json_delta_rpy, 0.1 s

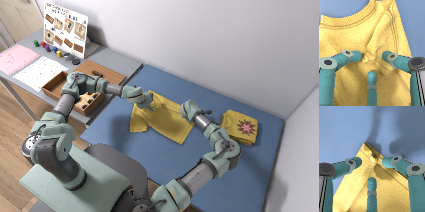R 663 -148 38, 50 0 -87, -87 0 -50, 41, tips 0 -28 147, 24 14 147, -24 14 146. L 606 119 40, 50 1 -87, 87 0 50, 40, tips 0 28 147, 24 -14 147, -25 -14 147. Base. Camera -24 -304 1016, 53 30 -79, 50 -86 1

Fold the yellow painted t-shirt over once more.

{"right": {"position": {"x": -3.3, "y": -0.4, "z": 6.0}}, "left": {"position": {"x": -3.5, "y": 0.1, "z": 5.9}, "grip": 0.29}}
